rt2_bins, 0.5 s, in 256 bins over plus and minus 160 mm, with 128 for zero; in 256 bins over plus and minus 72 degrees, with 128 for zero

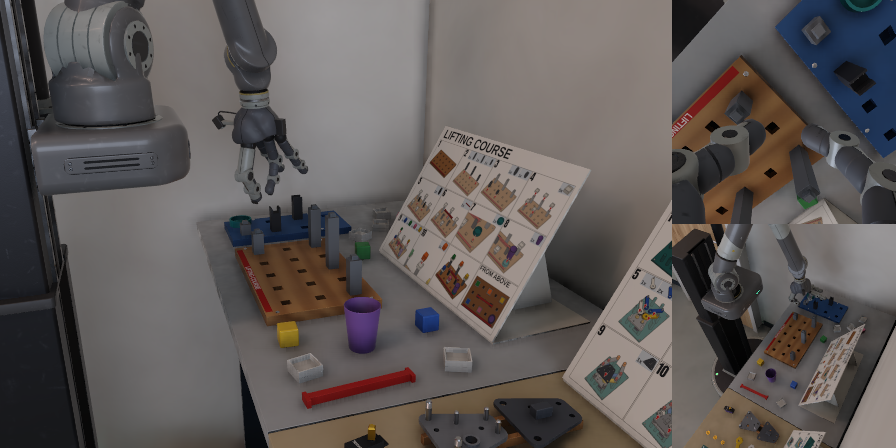R 335 262 944, 5 5 -100, 71 70 8, 29, tips 0 -27 176, 30 120 161, 0 25 178, -30 122 159. Base. Camera 90 -952 1282, 30 90 -32, 95 -32 -1

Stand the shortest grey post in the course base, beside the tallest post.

0 144 156 124 127 129 181 207 128 128 128 128 126 129 128 128 128 128 128 128 128 128 128
